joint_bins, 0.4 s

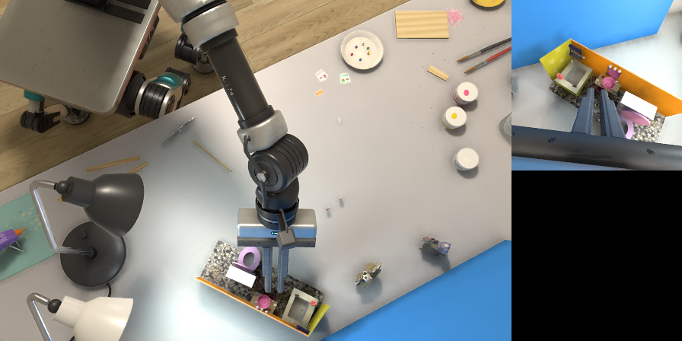R joints -74 89 -41 37 10 32 56, 515 658 41, 62 22 -75, 31 -95 -2, 11. Torso joints 152. Camera 509 616 907, -21 -7 -98, -32 95 0

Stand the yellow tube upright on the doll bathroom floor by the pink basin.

112 103 130 170 127 116 123 22 128
